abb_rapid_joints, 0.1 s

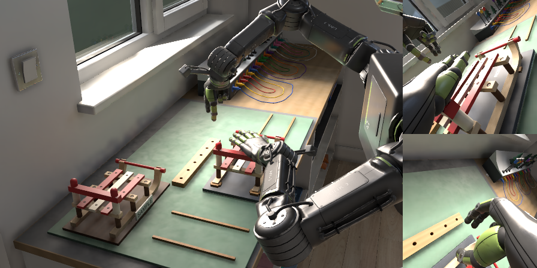R joints 119 33 -124 97 -95 95 -48, 514 -260 184, 0 0 -100, 26 -96 0, 45, tips 15 17 124, 24 77 125, 6 77 125, -10 41 66, -22 39 59. L joints 63 23 -90 117 19 -39 50, 375 -138 80, 20 -41 -89, -38 80 -46, 29, tips 55 -104 74, 27 -143 97, 4 -153 102, -17 -145 98, -40 -123 85. Torso joints 330. Base. Camera 352 996 763, 14 -88 -46, -99 -14 -2
T_ROB_R: MoveAbsJ [118.7,32.5,-124.3,97.0,-95.5,94.8,-48.3], vmax, fine, tool0;
T_ROB_R: g_MoveTo 45.3;
T_ROB_R: Set_thumb [14.9,16.7,124.4];
T_ROB_R: Set_index [23.7,77.0,125.4];
T_ROB_R: Set_middle [5.9,77.0,125.2];
T_ROB_R: Set_ring [-9.7,40.5,65.8];
T_ROB_R: Set_little [-21.7,38.7,59.4];
T_ROB_L: MoveAbsJ [62.6,23.3,-90.2,116.6,18.9,-38.8,49.7], vmax, fine, tool0;
T_ROB_L: g_MoveTo 28.9;
T_ROB_L: Set_thumb [55.0,-104.4,74.0];
T_ROB_L: Set_index [26.6,-143.3,96.8];
T_ROB_L: Set_middle [4.4,-153.4,101.8];
T_ROB_L: Set_ring [-17.5,-145.0,97.6];
T_ROB_L: Set_little [-39.7,-122.8,85.0];
Set_torso [329.7];
Set_base [0.0,0.0,0.0];

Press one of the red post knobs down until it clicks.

T_ROB_R: MoveAbsJ [118.8,32.6,-124.3,97.2,-95.4,94.9,-48.2], vmax, fine, tool0;
T_ROB_R: g_MoveTo 45.4;
T_ROB_R: Set_thumb [15.0,16.6,124.4];
T_ROB_R: Set_index [23.7,77.1,125.4];
T_ROB_R: Set_ring [-9.7,40.5,66.0];
T_ROB_R: Set_little [-21.6,38.7,59.4];
T_ROB_L: MoveAbsJ [65.5,23.1,-90.1,116.6,20.6,-38.4,51.0], vmax, fine, tool0;
T_ROB_L: Set_thumb [54.4,-104.2,74.3];
T_ROB_L: Set_index [26.5,-143.3,96.8];
T_ROB_L: Set_middle [4.6,-153.1,102.0];
T_ROB_L: Set_ring [-17.4,-145.0,97.7];
T_ROB_L: Set_little [-40.1,-123.3,84.7];
